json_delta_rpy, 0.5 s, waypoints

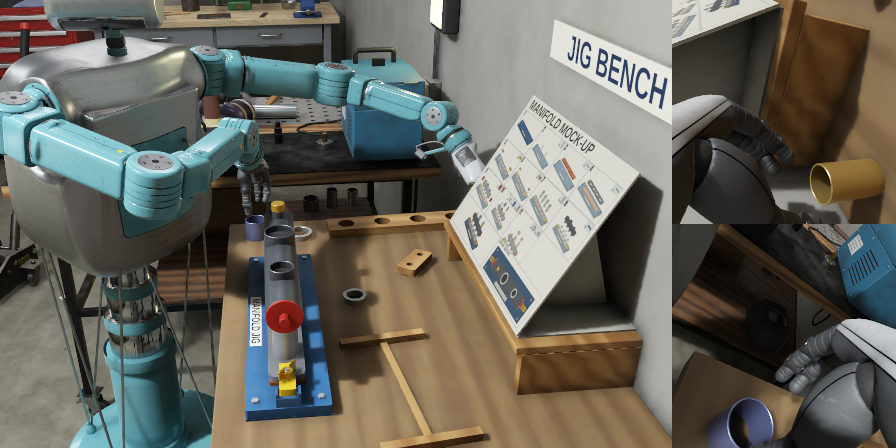R 249 175 84, 0 1 -100, -34 94 1, 62, tips 15 8 125, 22 85 125, 4 85 125. L 692 457 90, 44 37 -82, -65 76 0, 48, tips 15 -15 124, 21 -79 126, 4 -79 125. Base. Camera 1221 -918 713, -51 75 -43, 83 56 -1

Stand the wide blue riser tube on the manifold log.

{"right": {"position": {"x": -1.8, "y": -0.9, "z": -43.1}, "grip": 0.56, "thumb": {"thumb_x": 0.1, "thumb_y": 2.9, "thumb_z": 0.0}, "index": {"index_x": -0.2, "index_y": -2.8, "index_z": 0.0}, "middle": {"middle_x": 0.0, "middle_y": -2.6, "middle_z": 0.0}}, "left": {"thumb": {"thumb_x": 0.1, "thumb_y": 0.6, "thumb_z": 0.0}, "index": {"index_x": 0.0, "index_y": -0.1, "index_z": 0.0}, "middle": {"middle_x": 0.0, "middle_y": -0.1, "middle_z": 0.0}}}
